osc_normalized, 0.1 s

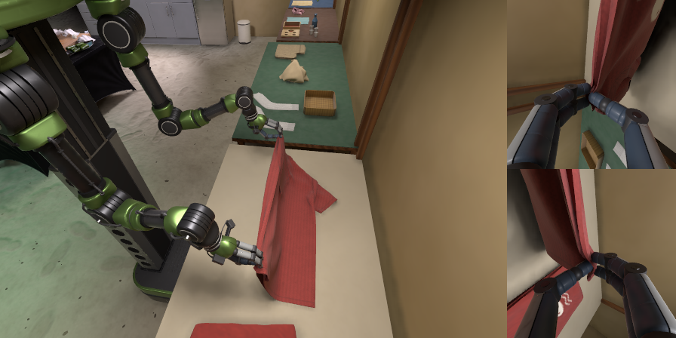R 604 -298 1047, 83 0 -56, 56 -1 83, 0, tips 0 -7 142, 12 7 145, -12 9 146. L 609 296 1048, 83 -1 -55, -55 0 -83, 0, tips 0 5 141, 12 -9 145, -12 -9 146. Base. Camera 674 -586 1748, -15 68 -72, 98 17 -5

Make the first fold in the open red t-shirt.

[-0.056, 0.000, -0.052, -0.001, 0.032, 0.000, 1.00, 0.000, 0.000, 0.000, 0.000, 0.000, 0.000, 0.000, 0.000, 0.000, -0.058, 0.000, -0.054, -0.002, 0.033, 0.000, 1.00, 0.000, 0.000, 0.000, 0.000, 0.000, 0.000, 0.000, 0.000, 0.000, 0.000, 0.000, 0.000]
